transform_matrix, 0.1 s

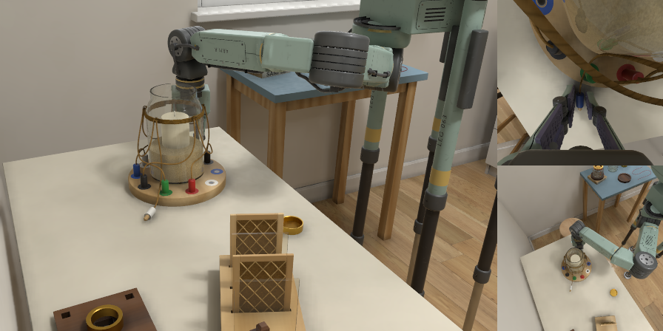R 660 -80 22, 0 -1 -100, 98 -21 0, 19. Base. Camera 965 988 522, -35 -83 -44, -93 38 2
matrix: 0.215 0.977 0.001 0.660 0.977 -0.215 -0.005 -0.080 -0.005 0.002 -1.000 0.022; gripper: 0.019
base: 0.000 0.000 0.000

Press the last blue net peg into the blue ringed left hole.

matrix: 0.214 0.977 0.002 0.661 0.977 -0.214 -0.006 -0.080 -0.005 0.003 -1.000 0.022; gripper: 0.013
